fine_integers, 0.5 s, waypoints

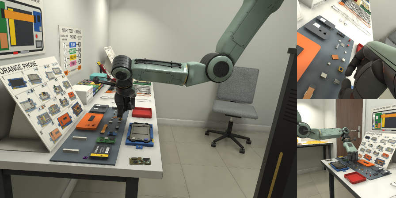R 406 413 44, 0 0 -100, 81 -59 0, 0, tips 22 42 128, 25 70 131, 8 52 89, -14 48 80. Base. Camera -387 771 376, 82 -50 -27, -50 -86 8
40566,41342,4412,27996,14181,-32,0,2241,4249,12845,2460,7030,13057,829,5220,8904,-1355,4837,7970,0,0,0

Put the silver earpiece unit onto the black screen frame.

40837,41659,1914,27489,15129,-29,0,2249,4209,12854,2460,7030,13051,828,5268,8876,-1355,4837,7981,-1,-1,2
